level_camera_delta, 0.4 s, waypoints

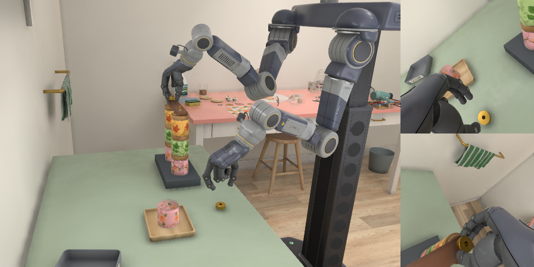R -89 270 1206, 1 100 -1, -78 1 63, 23, tips 15 29 124, 24 66 125, 6 67 125, -10 40 64, -21 39 58. L 76 460 910, 1 100 4, 96 -2 27, 40, tips 15 -19 124, 24 -74 126, 6 -74 125, -10 -41 66, -21 -39 59. Base. Camera 1344, 1 32 95, 100 -3 0

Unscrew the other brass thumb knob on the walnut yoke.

R500500502500398500485t500511497i499494498m499493498r500500495l501501496 L500499501500500500501t499500500i500500500m500500500r500500499l499500500 B500500500
